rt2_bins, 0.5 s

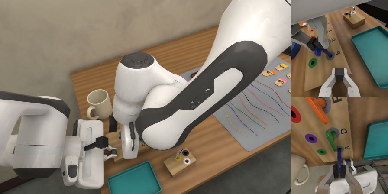R 542 58 84, 10 24 -97, -92 39 0, 4. L 537 115 42, -26 -80 -53, -87 43 -23, 0. Camera 224 135 579, 61 -32 -72, -54 -84 -9

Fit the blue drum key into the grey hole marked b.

0 128 128 119 128 128 128 255 128 128 128 128 128 128 255
